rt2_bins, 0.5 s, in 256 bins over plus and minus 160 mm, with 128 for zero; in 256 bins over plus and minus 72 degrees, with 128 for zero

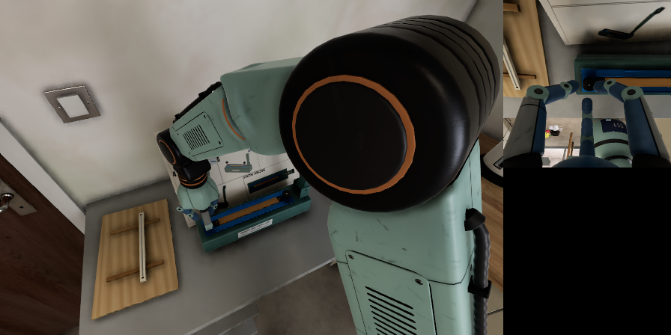R 407 205 113, 0 0 -100, -37 -93 0, 26, tips 0 -23 145, 17 10 145, -17 10 145. Base. Camera 50 186 635, 67 -21 -71, -30 -96 0

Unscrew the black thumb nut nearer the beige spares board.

0 127 125 108 128 128 128 196 128 128 129 130 129 129 126 129 129 128 128 128
